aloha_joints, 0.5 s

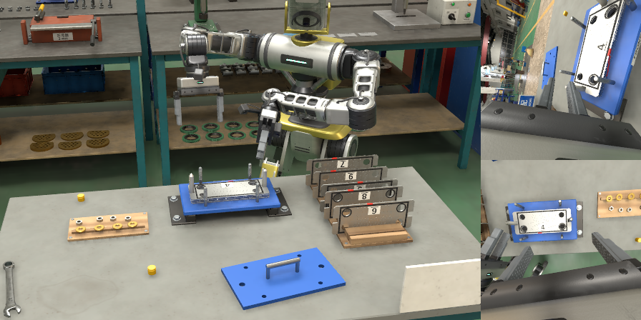R joints 107 13 -91 50 101 -87 -10, 608 -74 265, 22 17 -96, 74 -67 5, 110. L joints 81 21 -93 114 17 -107 21, 513 75 156, 87 25 -43, -36 -29 -89, 24. Torso joints 405. Base. Camera 2046 847 1002, -78 -43 -45, -48 88 1
[1.414, 0.368, -1.629, 1.993, 0.303, -1.861, 0.372, 0.21, 1.873, 0.223, -1.584, 0.875, 1.763, -1.517, -0.174, 1.00, 0.405, 0.000, 0.000, 0.000]

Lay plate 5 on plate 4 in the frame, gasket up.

[1.372, 0.833, -1.340, 2.196, 0.740, -1.631, 0.239, 0.21, 1.874, 0.223, -1.584, 0.874, 1.763, -1.518, -0.174, 1.00, 0.405, 0.000, 0.000, 0.000]
